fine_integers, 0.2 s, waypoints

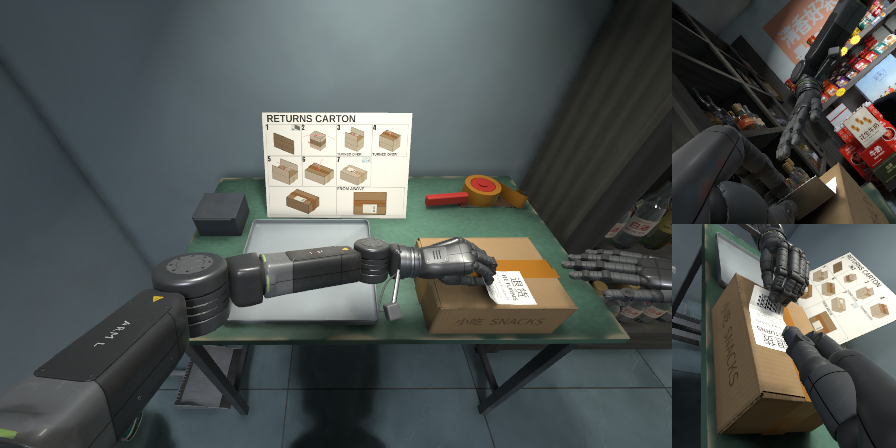R 412 -488 888, 11 22 -97, 44 87 24, 29, tips 55 104 75, 27 143 97, 4 154 102, -18 145 98, -40 123 85. L 448 -259 892, 6 -78 -62, 6 62 -78, 0, tips 14 -46 122, 16 -56 124, 4 -56 123, -12 -51 121, -27 -56 109. Base. Head 3 41. Camera 105 1 1365, 72 5 -69, 6 -100 -1
41210,-48844,88797,7083,29803,3708,2937,5522,10392,7459,2710,14307,9701,403,15351,10215,-1776,14481,9768,-3961,12291,8516,44769,-25927,89186,368,27595,-13324,0,1378,-4621,12203,1644,-5563,12443,373,-5617,12350,-1221,-5071,12057,-2730,-5561,10914,0,0,0,586,7087

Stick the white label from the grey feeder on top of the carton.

40788,-43582,85966,7063,29736,3912,2936,5477,10437,7448,2706,14234,9751,405,15266,10277,-1762,14402,9821,-3954,12268,8473,44772,-25928,89170,363,27602,-13324,0,1599,-6618,11205,1942,-3847,11651,428,-5156,12146,-1231,-5001,11966,-2737,-5555,10915,-32,68,5,712,7110
